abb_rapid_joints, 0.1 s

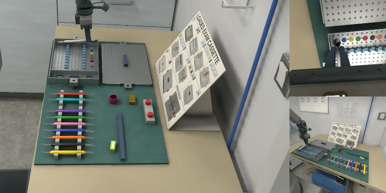R joints -63 44 -39 97 32 45 12, 521 314 61, 11 -1 -99, -2 -100 0, 10. Torso joints 580. Base. Camera 493 -1229 949, 16 78 -61, 99 -12 10
MoveAbsJ [-62.6,44.5,-38.5,97.1,32.4,44.6,12.1], vmax, fine, tool0;
g_MoveTo 10.3;
Set_torso [579.9];
Set_base [0.0,0.0,0.0];

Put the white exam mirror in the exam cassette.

MoveAbsJ [-62.0,45.5,-37.5,97.4,33.1,43.2,11.6], vmax, fine, tool0;
g_MoveTo 0.1;
Set_base [-0.1,0.0,0.0];
